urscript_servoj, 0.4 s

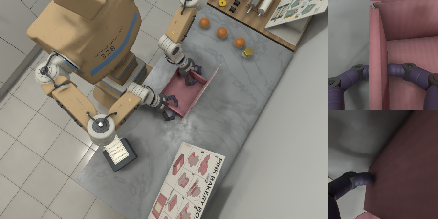R joints 99 17 -111 113 -56 -43 70, 479 -85 25, 66 23 -72, -33 94 -1, 29, tips 0 -21 131, 0 24 131. L joints 107 0 -123 106 -69 -33 -77, 484 118 12, 66 5 -75, -3 -99 -10, 5, tips 0 12 129, 0 -10 130. Torso joints 453. Base. Camera 533 -279 1068, -10 16 -98, 84 55 0
servoj([1.7334, 0.3013, -1.9397, 1.9805, -0.9830, -0.7565, 1.2153]) # right
rq_move(197) # right
set_thumb([0.000, -0.021, 0.131]) # right
set_index([0.000, 0.024, 0.131]) # right
servoj([1.8695, 0.0039, -2.1433, 1.8487, -1.2008, -0.5777, -1.3500]) # left
rq_move(245) # left
set_thumb([0.000, 0.012, 0.129]) # left
set_index([0.000, -0.010, 0.130]) # left
set_torso([0.453])
set_base([0.000, 0.000, 0.0000])

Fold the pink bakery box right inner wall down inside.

servoj([1.7416, 0.2708, -1.9447, 1.9634, -1.0346, -0.7438, 1.2369]) # right
rq_move(235) # right
set_thumb([0.000, -0.010, 0.123]) # right
set_index([0.000, 0.001, 0.119]) # right
servoj([1.8507, -0.0108, -2.1652, 1.8500, -1.2038, -0.6248, -1.3246]) # left
rq_move(255) # left
set_thumb([0.000, 0.006, 0.126]) # left
set_index([0.000, 0.001, 0.124]) # left
